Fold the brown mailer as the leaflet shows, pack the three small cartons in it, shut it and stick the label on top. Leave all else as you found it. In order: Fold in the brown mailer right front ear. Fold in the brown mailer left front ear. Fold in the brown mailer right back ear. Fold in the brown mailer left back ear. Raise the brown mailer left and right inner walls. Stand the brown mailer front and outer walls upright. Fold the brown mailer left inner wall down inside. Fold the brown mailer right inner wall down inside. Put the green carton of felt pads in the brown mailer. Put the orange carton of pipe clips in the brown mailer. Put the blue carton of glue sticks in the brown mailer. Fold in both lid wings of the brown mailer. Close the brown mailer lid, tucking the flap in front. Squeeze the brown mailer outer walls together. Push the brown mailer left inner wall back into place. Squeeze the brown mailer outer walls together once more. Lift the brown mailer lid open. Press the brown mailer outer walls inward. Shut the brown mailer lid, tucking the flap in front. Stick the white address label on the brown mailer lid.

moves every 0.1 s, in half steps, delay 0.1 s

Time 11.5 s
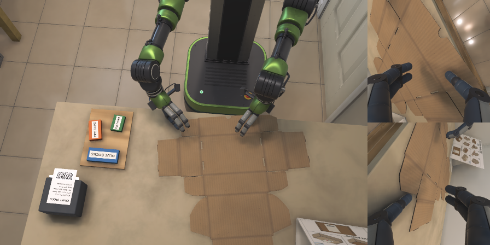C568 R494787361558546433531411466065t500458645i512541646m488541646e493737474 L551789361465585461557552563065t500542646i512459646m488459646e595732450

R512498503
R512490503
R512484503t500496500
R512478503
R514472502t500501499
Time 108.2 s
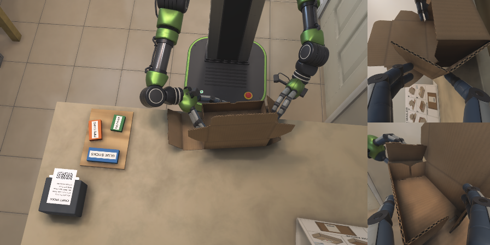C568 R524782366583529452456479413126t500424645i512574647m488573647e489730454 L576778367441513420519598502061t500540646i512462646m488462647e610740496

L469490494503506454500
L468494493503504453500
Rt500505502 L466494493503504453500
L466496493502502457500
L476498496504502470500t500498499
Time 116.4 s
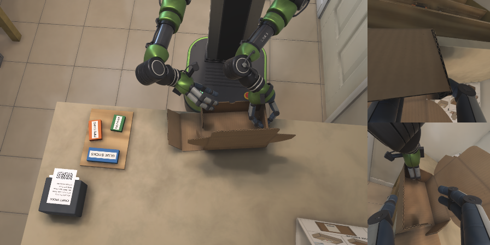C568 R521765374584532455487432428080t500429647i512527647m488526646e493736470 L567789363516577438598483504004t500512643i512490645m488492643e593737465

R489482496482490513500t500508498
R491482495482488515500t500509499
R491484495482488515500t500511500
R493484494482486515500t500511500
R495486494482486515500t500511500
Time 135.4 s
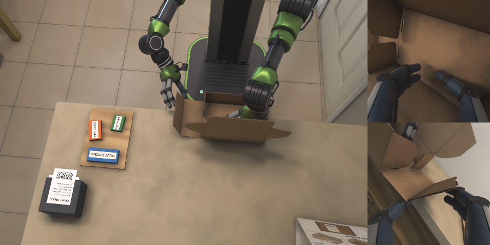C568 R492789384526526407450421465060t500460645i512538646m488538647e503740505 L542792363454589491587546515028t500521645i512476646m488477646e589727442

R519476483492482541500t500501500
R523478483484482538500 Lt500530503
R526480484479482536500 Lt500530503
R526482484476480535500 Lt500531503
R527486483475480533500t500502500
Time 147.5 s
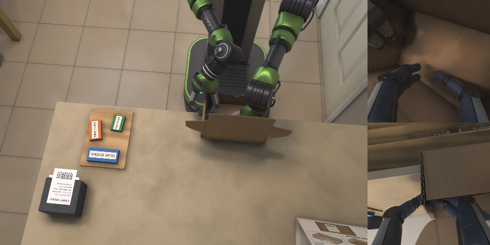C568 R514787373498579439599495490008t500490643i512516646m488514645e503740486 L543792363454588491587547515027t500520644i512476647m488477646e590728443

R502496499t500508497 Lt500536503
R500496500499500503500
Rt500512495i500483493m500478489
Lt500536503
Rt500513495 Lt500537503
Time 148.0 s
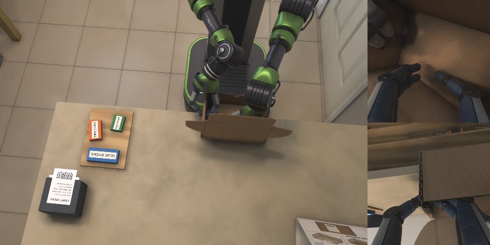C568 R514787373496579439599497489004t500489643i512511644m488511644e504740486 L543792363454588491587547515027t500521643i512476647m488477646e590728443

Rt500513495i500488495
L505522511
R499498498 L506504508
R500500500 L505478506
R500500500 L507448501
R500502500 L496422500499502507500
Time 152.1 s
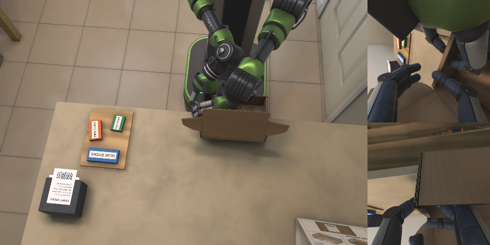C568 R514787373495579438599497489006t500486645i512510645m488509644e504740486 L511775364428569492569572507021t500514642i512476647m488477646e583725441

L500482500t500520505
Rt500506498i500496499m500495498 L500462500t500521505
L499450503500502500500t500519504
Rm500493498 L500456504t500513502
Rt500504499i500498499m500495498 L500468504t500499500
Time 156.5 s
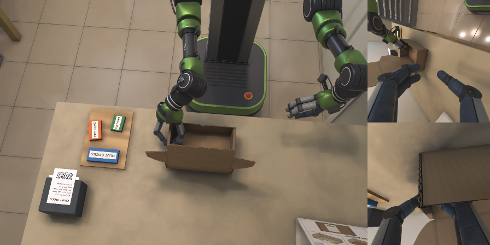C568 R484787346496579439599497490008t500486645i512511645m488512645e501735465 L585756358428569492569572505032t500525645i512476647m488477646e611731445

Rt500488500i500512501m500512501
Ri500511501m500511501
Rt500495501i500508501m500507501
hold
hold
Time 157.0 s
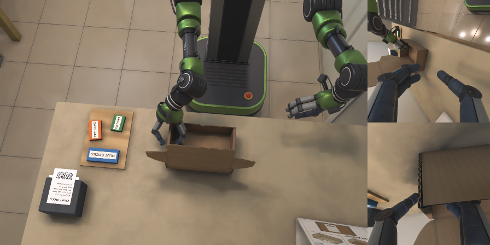C568 R484787346496579439599497490034t500473645i512525646m488525646e501735465 L586756358428569492569572505032t500525645i512476647m488477646e611731445

Rm500501500
Rm500501500
hold
R499490503
R498476505
R496456506
R495438509
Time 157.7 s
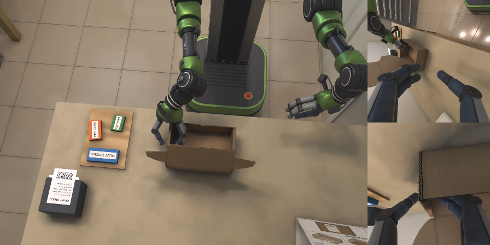C568 R484785346496579439599497490036t500473646i512526646m488526647e501735465 L586756358428569492569572505032t500525645i512476647m488477646e611731445

R494428511
R494424511
R496440511
R497464508
hold
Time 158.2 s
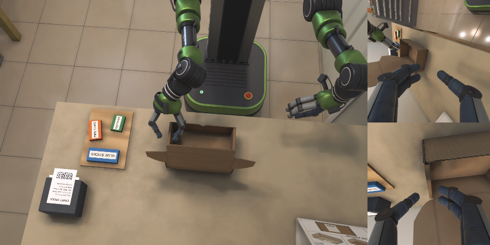C568 R483771348496579439599497490036t500473646i512526646m488526647e500735467 L586756358428569492569572505032t500525645i512476647m488477646e611731445

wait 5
R498498501
hold
hold
hold
R483488516t500495500i500505500m500505500 L505500511490510498500
R467480533504502500500t500489500i500511500m500511500 L512502521480520494500
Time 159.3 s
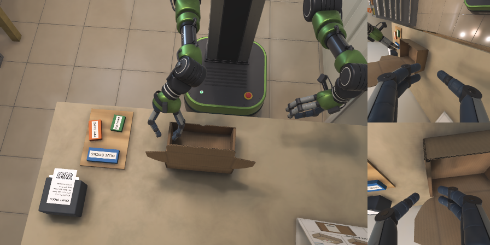C568 R482771348496579439599497490038t500472646i512527646m488527647e500736467 L586756359428569492569572503032t500525645i512476647m488477646e611731445

R455478565517502499500 L515504528472528491500
R454484591530504498500 L517502532469530490500
R459492613540504497500 L517502532469532490500
R463500622547504496500 L519504531469532490500
R469504624548504496500 L518504529469532490500
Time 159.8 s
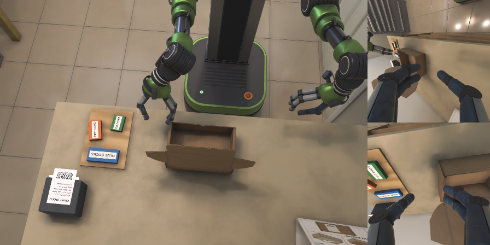C568 R474768364496588453599498487057t500462646i512536646m488536647e498737472 L589757364431572492571566477032t500525645i512476647m488477646e611735453

R468504622548504496500 L518504529469532490500
R472504612545504497500 L518502529469532490500
R476504597539504498500 L517504532470532492500
R485502564526502499500 L517504532470532492500
L518504529470530492500
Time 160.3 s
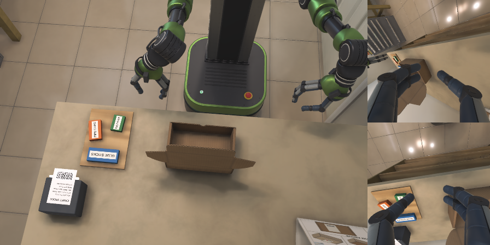C568 R468769388498598482599499484057t500462646i512537646m488537647e497738477 L593758370434575492566553447032t500525645i512476647m488477646e611738463

R497500512 L518504529469530490500
R500500504502500499500 L518504529469532490500
L517504532467532491500
L517502532467532491500
L517502532467532491500
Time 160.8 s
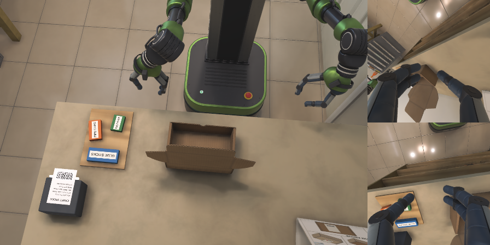C568 R467770390498599486599500484057t500462646i512537646m488537647e497738478 L597760376437577490552532421032t500525645i512476647m488477646e611740477

L519504531470532492500
L518504529470530492500
L518504529470530492500
L516504530469530490500
L516504530470530492500
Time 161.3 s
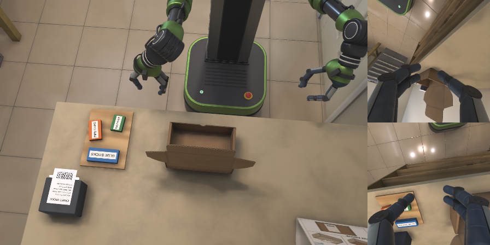C568 R467770390498599486599500484057t500462646i512537646m488537647e497738478 L600761381439578487536512407032t500525645i512476647m488477646e610740485

L512502521477522493500
L508500512488512497500
hold
hold
hold
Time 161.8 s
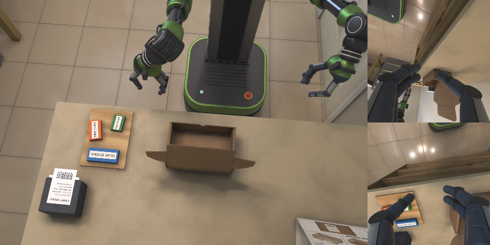C568 R467770390498599486599500484057t500462646i512537646m488537647e497738478 L602761384440579485525500403032t500525645i512476647m488477646e608740490

hold
R499494503 L499494503
R499480503e499482498 L499480503e500482500
R501462502e499464498 L499462503e501464497
R501446502e501450497 L501446502e501450497
R501440502e500446496 L501440502e501446497
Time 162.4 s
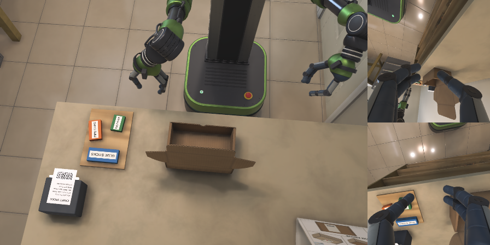C568 R467766390498599486599500484057t500462646i512537646m488537647e497734477 L602757384440579485525500403032t500525645i512476647m488477646e608736490

R499442503e499446498 L501442502e501446497
R499454503e500448500 L499456503e500448500
L499474503
hold
hold
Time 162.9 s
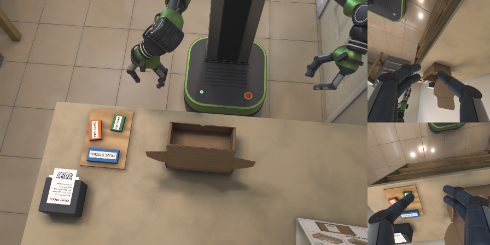C568 R467757390498599486599500484057t500462646i512537646m488537647e497726477 L602748384440579485525500403032t500525645i512476647m488477646e608727490

hold
B501499500
B508494499
B519485497
B530476495
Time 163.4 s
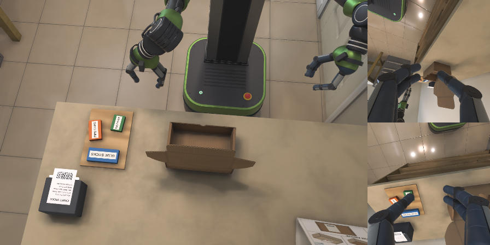C568 R466756389498599485599500484057t500462646i512537646m488537647e496725476 L601748383440578485525500403032t500525645i512476647m488477646e607727489

B538469493
R490508492 B542465493
B542466493
B537470494
B528478495
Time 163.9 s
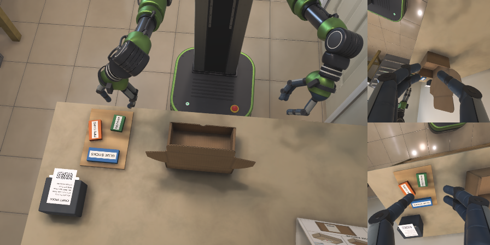C568 R442757370498599486598499481057t500462646i512537646m488537647e477725460 L576748361440579487522500402032t500525645i512476647m488477646e588727470

B516487497
hold
hold
hold
hold
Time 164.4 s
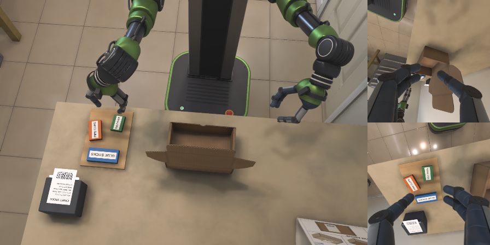C568 R437756368497599485598500481057t500462646i512537646m488537647e469725454 L571748357440579487521500402032t500525645i512476647m488477646e580727463

hold
hold
hold
hold
hold
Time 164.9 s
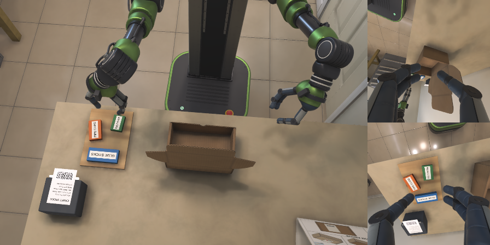C568 R436757366498599486598500481057t500462646i512537646m488537647e469725453 L570748356440579487521500402032t500525645i512476647m488477646e580727462

hold
hold
hold
hold
R499526503
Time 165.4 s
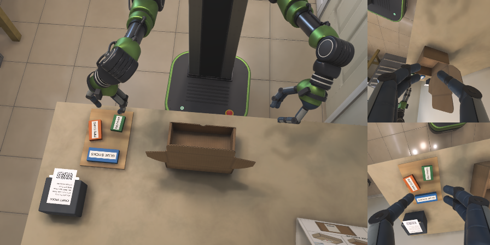C568 R436756367498599486598500481057t500462646i512537646m488537647e469725453 L571748356440579487521500402032t500525645i512476647m488477646e580727462

R500554504
R501584506
R501598506
R500594504
R499580503500500500500
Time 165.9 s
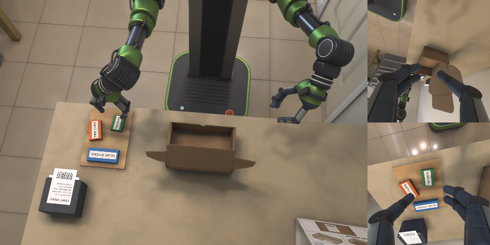C568 R436770367498599486598500481057t500462646i512537646m488537647e469726456 L571748357440579487521500402032t500525645i512476647m488477646e580727462

R501552502
hold
hold
hold
R499500503
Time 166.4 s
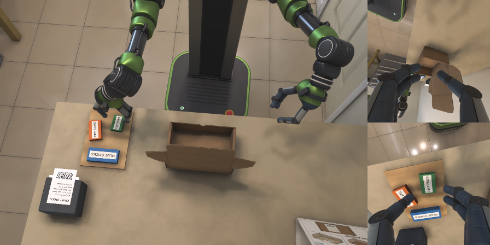C568 R436779367498599486598500481057t500462646i512537646m488537647e470726457 L571748356440579487521500402032t500525645i512476647m488477646e580727462

hold
R499512503
R501534502
R501552502
R500558500
R500552500
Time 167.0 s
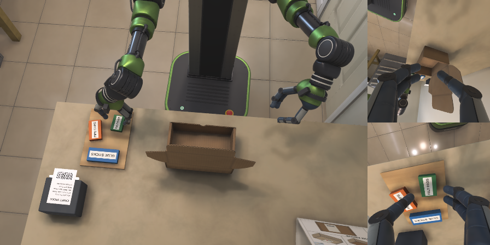C568 R436784367498599486598500481057t500462646i512537646m488537647e470726457 L571748356440579487521500402032t500525645i512476647m488477646e580727462

R499544503
R499532503
hold
hold
R501502502
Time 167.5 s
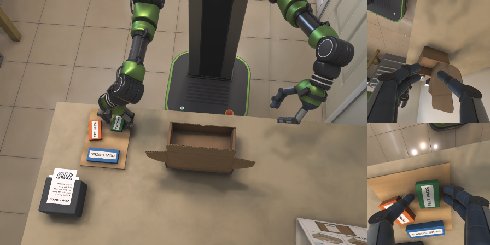C568 R436792367498599486598500481057t500462646i512537646m488537647e469726456 L571748356440579487521500402032t500525645i512476647m488477646e580727462

hold
hold
Rt500505500i500495501m500495500
hold
Rt500505500m500495500
R499502503501500502500t500505500i500495500m500495500
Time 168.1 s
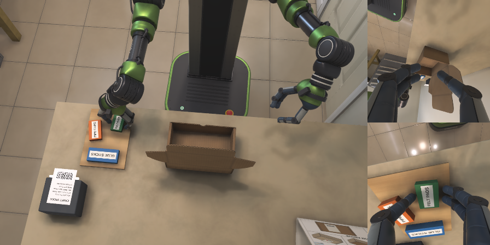C568 R436792367498599486598499481051t500466646i512535646m488533647e469726456 L571748357440579487521500402032t500525645i512476647m488477646e580727462

Rt500506500i500495500m500495500
Rt500506500m500495500
Rt500506500i500495500m500495500
Rt500501500m500499500
Ri500495500
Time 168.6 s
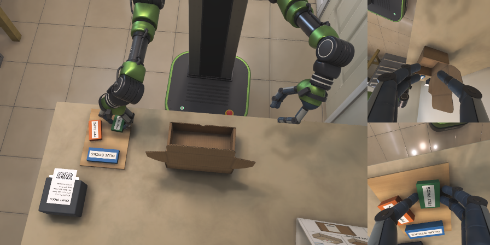C568 R436792367498599486598499481042t500472646i512534647m488529647e469726456 L571748356440579487521500402032t500525645i512476647m488477646e580727462

Rt500504499i500499500m500497499
Rt500509497i500495499m500493498
Rt500514496i500491499m500490498
Rt500514496i500489498m500488497
R499502503i500492499m500486497
hold
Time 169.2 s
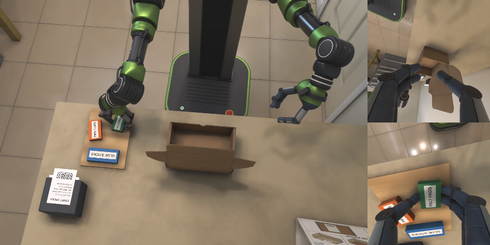C568 R436792367498599486598500481037t500476645i512531646m488529647e469726456 L571748356440579487521500402032t500525645i512476647m488477646e580727462

hold
R499484503
R499462503
R498430501
R501408502
R509388500
R521382497498500501500
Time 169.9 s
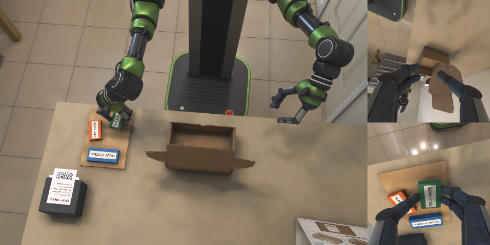C568 R436783367497599486598500481037t500476645i512530646m488529647e470726457 L570748356440579487521500402032t500525645i512476647m488477646e580727462

R551400486494498501500
R581428476489496500500
R609460468486496502500
R620480465484496503500
R626494463483496501500
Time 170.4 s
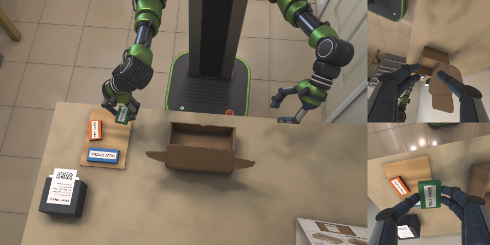C568 R448765363496598481598500482037t500476645i512530646m488529647e471726456 L571748356440579487521500402032t500525645i512476647m488477646e580727462

R628500462483496501500
R628502462483496501500
R628502464483496501500
R627502464483496501500
R628502464485496500500
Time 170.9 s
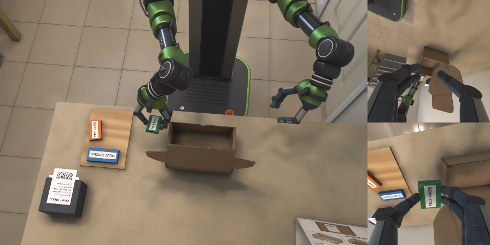C568 R474765354495595469599501485037t500476645i512530646m488529647e476725452 L571748356440579487521500402032t500525645i512476647m488477646e580727462

R627502464485496500500
R628502462483494501500
R626504463483494501500
R626508463487494500500
R616526465497496499500
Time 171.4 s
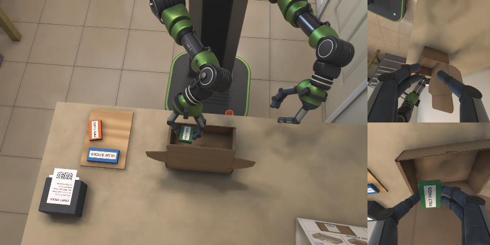C568 R501765346494591458599501488037t500476645i512530646m488529647e485722445 L571748356440579487521500402032t500525645i512476647m488477646e580727462

R600546468510496498500
R566572477524498496500
R535588486535498495500
R510590493535500495500
R501584497533500496500
